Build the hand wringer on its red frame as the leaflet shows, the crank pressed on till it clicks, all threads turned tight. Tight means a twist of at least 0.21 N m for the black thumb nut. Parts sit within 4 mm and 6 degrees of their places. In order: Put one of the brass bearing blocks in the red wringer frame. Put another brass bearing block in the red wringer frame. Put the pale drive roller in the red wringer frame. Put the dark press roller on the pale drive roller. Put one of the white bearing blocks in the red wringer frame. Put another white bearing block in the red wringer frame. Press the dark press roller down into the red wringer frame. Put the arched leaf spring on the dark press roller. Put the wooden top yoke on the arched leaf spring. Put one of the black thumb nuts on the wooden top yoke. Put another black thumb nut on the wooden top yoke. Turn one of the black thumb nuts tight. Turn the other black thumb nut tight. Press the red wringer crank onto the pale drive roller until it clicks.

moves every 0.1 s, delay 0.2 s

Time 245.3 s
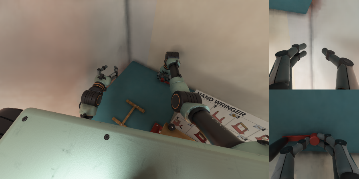C560 R561661368501600500412501548017t500482645i512516646m488516646e558593289 L465610353521519596403493523041t500530645i512471646m488471647e435617221

R499481499
R496471500501500501500
R492463501501499503500
R482453506503497506500
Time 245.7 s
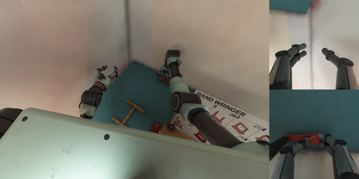C561 R561656368500600501412500548017t500482645i512516646m488516646e557594288 L465610353521519596403493523041t500530645i512471646m488471647e435617221

R474446511506496509500
R474441512509496510500
R479439512512495510500
R483439510513495509500
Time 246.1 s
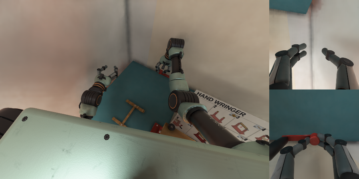C561 R552636372489599508411487544017t500482645i512516646m488515646e555593289 L465610353521519596403493523041t500530645i512471646m488471647e435617221

R486438508514495509500
R489438505515494508500
R490436503516493508500
R490437499517492507500
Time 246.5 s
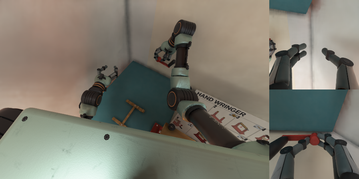C561 R545609377475593526411467532017t500482645i512516646m488515646e553590291 L465610353521519596403493523041t500530645i512471646m488471647e435617221

R492436496517492507500
R492437492517491506500
R492436490519490505500
R491437486519489504500
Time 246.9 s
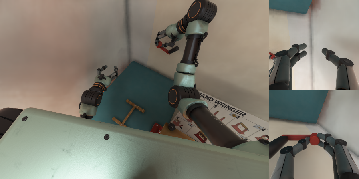C561 R540581377461581545413452511016t500482645i512516646m488515646e554588292 L465610353521519596403493523041t500530645i512471646m488471647e435617221

R492439483519488503500
R491438479520486502500
R491441477520485501500
R490442475521484500500
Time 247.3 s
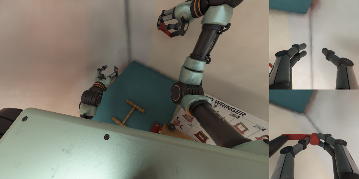C561 R536554372448563558416448481016t500482645i512516646m488515646e556584295 L465610353521519596403493523041t500530645i512471646m488471647e435617221

R489442474522483499500
R490442474522482498500
R491442474523481497500
R494440477524481497500
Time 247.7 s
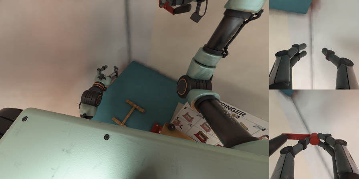C560 R531528361434544561425461447016t500482645i512516646m488514646e561578299 L465610353521519596403493523041t500530645i512471646m488471647e435617221

R497439480523482498500
R502444485521487500500t500535479i500471485m500473487
R506450488519491501500
R507461491515495502500
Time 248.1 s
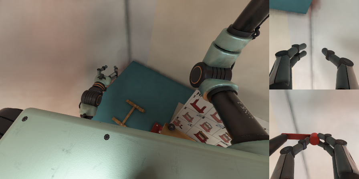C560 R529500352419525553443489418016t500482645i512516646m488514646e572562304 L465610353521519596403493523041t500530645i512471646m488471647e435617221

R505473493511498502500
R503486496
hold
R499499499501500500500
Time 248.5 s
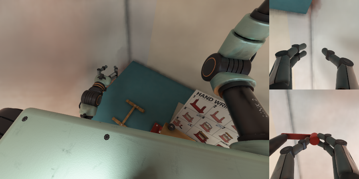C560 R531488349416515552447502415016t500482645i512516646m488514646e577557304 L465610353521519596403493523041t500530645i512471646m488471647e435617221

hold
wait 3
R500499498
R500499497
hold
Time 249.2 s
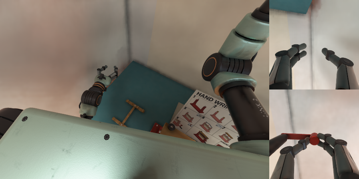C560 R531487349416514552447502415016t500482645i512516646m488514646e577557304 L465610353521519596403493522041t500530645i512471646m488471647e435617221

R500499498
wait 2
B499499496
B498494484
B496488468
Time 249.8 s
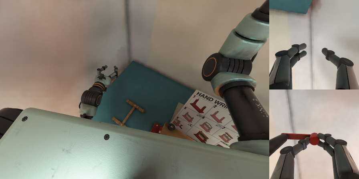C561 R531488349416515552447502415016t500482645i512516646m488514646e577557304 L465610353521519596403493522041t500530645i512471646m488471647e435617221

B494482453
B492478441
B490475433
B490474431
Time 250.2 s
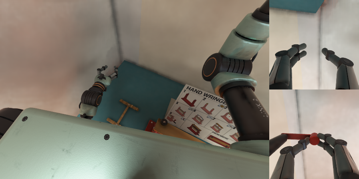C561 R531488349416515552447502415016t500482645i512516646m488514646e575557306 L465610352521519596403494523041t500530645i512471646m488471647e435617219

B491475434
B491477439
B493483452
B495487464
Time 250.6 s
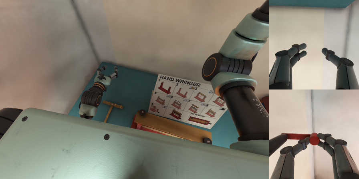C560 R531488349416514552447502415016t500482645i512516646m488514646e576557304 L464610353521519596403493522041t500530645i512471646m488471647e434617221

B498493481
hold
hold
hold
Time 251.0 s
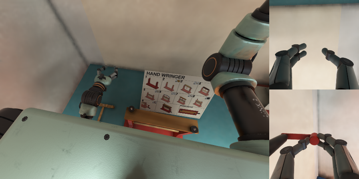C560 R531487349416514552447502415016t500482645i512516646m488514646e576557305 L464610353521519596403493522042t500530645i512471646m488471647e434617222

hold
hold
hold
hold
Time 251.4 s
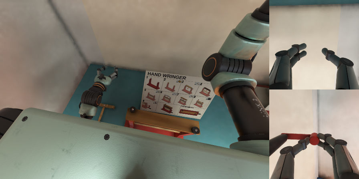C561 R531488349416515552447502415016t500482645i512516646m488514646e578557304 L465610353521519596403493523042t500530645i512471646m488471647e435617221

hold
R500500498499499500500t500535480i500470484m500474487
R506508492494495503500
R513518487489491505500
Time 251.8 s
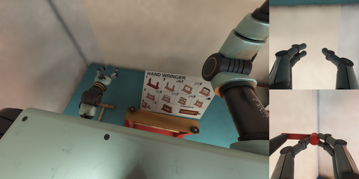C561 R531488349416515552448502415016t500482645i512516646m488514646e577557304 L465610353521519596403493523042t500530645i512471646m488471647e435617221

R521533483486488505500
R526544480485487504500
R527550479485488502500
R525551477486489501500
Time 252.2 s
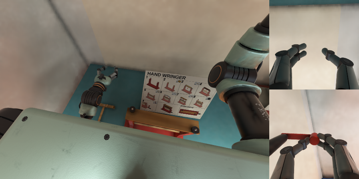C560 R537499343409517537460483410016t500482645i512516646m488514646e586563301 L465610353521519596403493523042t500530645i512471646m488471647e435617221

R523552475487488500500
R523551473487488500500
R523550472487489501500
R523549471487490501500
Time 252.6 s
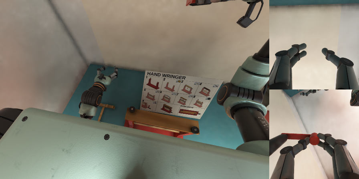C560 R548522333404520517476463410016t500482645i512516646m488514646e600578288 L465610353521519596403493523042t500530645i512471646m488471647e434617221

R523548468487490502500
R523548466487489503500
R523547465487490504500
R524546464486491504500
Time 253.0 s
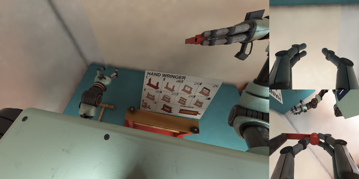C560 R558543320402519499490445417016t500482645i512516646m488514646e611589270 L465610353521519596403493523042t500530645i512471646m488471647e434617221

R525545464486492506500
R525545465486494507500
R526547466486496507500
R526547468487499507500
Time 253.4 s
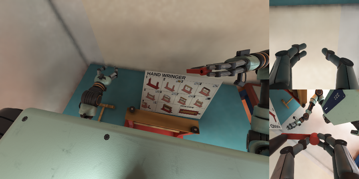C560 R569563305402508484506429430016t500482645i512516646m488514646e620594247 L465610353521519596403493523042t500530645i512471646m488471647e434617221

R526549470487502507500
R525550472488504505500
R523550474490506503500
R521552474490507501500
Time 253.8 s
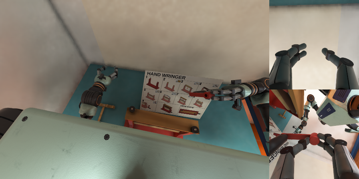C560 R581584292401494485514417446016t500482645i512516646m488514646e626591224 L465610353521519596403493523042t500530645i512471646m488471647e434617222

R519553473490508499500
R516551472490508497500
R513552469488507496500
R509550468487506496500
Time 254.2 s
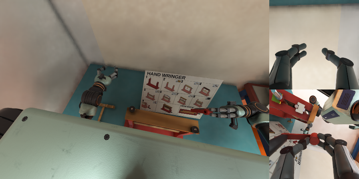C560 R590607281400490498510410458016t500482645i512516646m488514646e626588212 L465610353521519596403493523042t500530645i512471646m488471647e434617222

R505545468486506497500
R500539470486505498500
R497529476488504499500
R495520483490503500500
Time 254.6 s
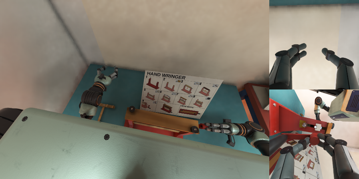C560 R594628268401495509503403476016t500482645i512516646m488514646e623588203 L465610353521519596403493523042t500530645i512471646m488471647e434617222

R496509491494501500500
hold
hold
hold
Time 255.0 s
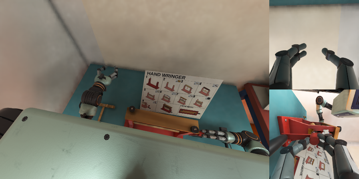C560 R593636262401496513502401488016t500482645i512516646m488514646e620590199 L465610353521519596403493523042t500530645i512471646m488471647e435617222

hold
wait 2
R499498501
hold
R498499501
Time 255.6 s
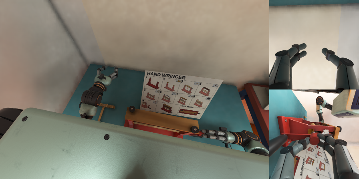C560 R593636262401496513502401488016t500482645i512516646m488514646e620590199 L465610353521519596403493522042t500530645i512471646m488471647e435617222

hold
Ri500469483
hold
R496498500499501500500
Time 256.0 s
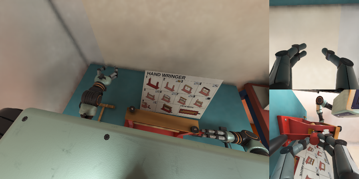C560 R593636262401496513502401488016t500482645i512516646m488514646e620590199 L465610353521519596403493522042t500530645i512471646m488471647e435617222

R489498502497502499500
R484498503497502498500
R484498502
R488498502
R491499501500501500500
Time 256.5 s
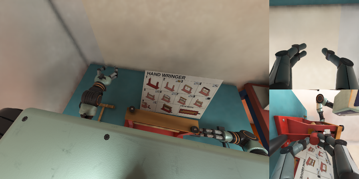C560 R589636263401498515501400491016t500482645i512516646m488514646e620588197 L465610353521519596403493522042t500530645i512471646m488471647e434617222

R495499501
R497499500
R497499500
hold
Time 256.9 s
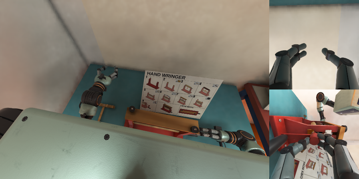C560 R585636264401498516500400491016t500482645i512516646m488514646e620588196 L465610353521519596403493522042t500530645i512471646m488471647e434617222

hold
R495499501
R492499501
R489499502
R485499503
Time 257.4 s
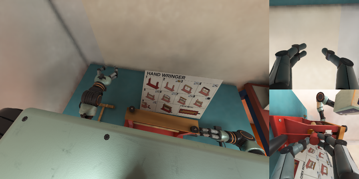C560 R585636264401498516500400491016t500482645i512516646m488514646e620588196 L465610353521519596403493522042t500530645i512471646m488471647e434617222

R482498503t500535479i500472487m500473487
R480498503
R478497504
R475497504
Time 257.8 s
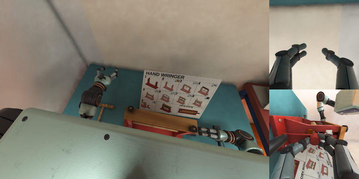C560 R583636265401498516500400492016t500483644i512517645m488515646e618588196 L464610353521519596403493522042t500530645i512471646m488471647e432617223

R473497504
R470496505
R469496505
R493496501500500499500 B500500500
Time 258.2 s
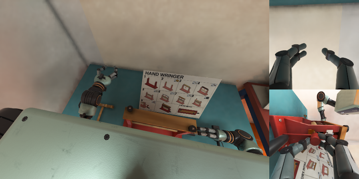C560 R581637265401499516500400492016t500485643i512519646m488516646e616588196 L463609354521519596403493522042t500530645i512471646m488471647e429617223

R494496501
hold
R492498500
hold
